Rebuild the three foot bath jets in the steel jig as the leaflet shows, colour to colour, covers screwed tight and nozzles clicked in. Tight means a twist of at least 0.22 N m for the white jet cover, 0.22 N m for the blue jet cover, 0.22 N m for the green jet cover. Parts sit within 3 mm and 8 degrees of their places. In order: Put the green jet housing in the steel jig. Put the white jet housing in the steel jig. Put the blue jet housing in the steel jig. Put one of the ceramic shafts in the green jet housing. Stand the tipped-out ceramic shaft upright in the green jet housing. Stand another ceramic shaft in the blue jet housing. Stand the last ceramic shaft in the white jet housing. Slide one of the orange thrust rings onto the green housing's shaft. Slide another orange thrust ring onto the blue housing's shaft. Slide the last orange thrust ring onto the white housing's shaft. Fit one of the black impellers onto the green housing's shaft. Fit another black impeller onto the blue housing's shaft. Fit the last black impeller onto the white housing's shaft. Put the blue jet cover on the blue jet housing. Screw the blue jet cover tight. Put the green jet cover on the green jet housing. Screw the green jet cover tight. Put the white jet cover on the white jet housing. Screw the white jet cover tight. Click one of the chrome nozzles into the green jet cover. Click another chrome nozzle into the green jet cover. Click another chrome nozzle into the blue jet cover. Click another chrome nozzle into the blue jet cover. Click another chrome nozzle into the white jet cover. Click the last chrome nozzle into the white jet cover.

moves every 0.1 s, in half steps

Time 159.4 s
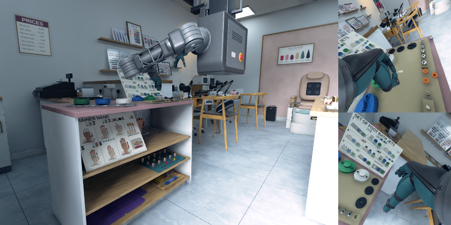C508 R522453654500600500424500564096t515488623i521606624m504606625r487607622e616456636 L480507597508598516481517403000t518464606i519447607m507456568r490458561e450474479

L498496472515518527500
L499496475516516530500
L499496475516516530500
L499496475514518529500
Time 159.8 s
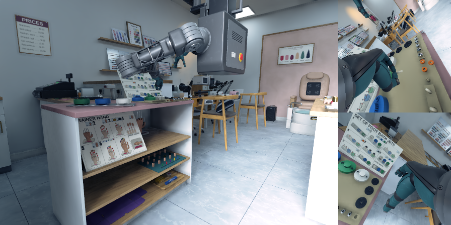C508 R522453654500600500424500564096t515488623i521606624m504606625r487607622e616456636 L479505592490596528464522409000t518464606i519447607m507456568r490458561e448473471

L497496474514518529500
L497496474514516529500
L498496472514516529500
L500498473514516529500e497490461
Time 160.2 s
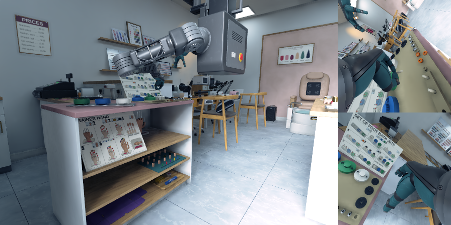C508 R522453654500600500424500564096t515488623i521606624m504606625r487607622e616456636 L478504586473587540448522418000t518464606i519447607m507456568r490458561e448472463

L497498474514518529500
L495496474516518530500
L496498472516516530500
L498496472514516529500
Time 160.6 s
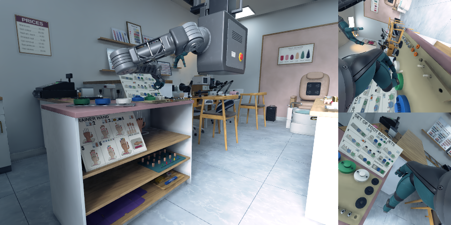C508 R522453654500600500424500564096t515488623i521606624m504606625r487607622e616456636 L477503581461574554433518428000t518464606i519447607m507456568r490458561e448470454

L496498472514516529500
L495498469514516529500
L494496465514518529500
L493496462514518529500
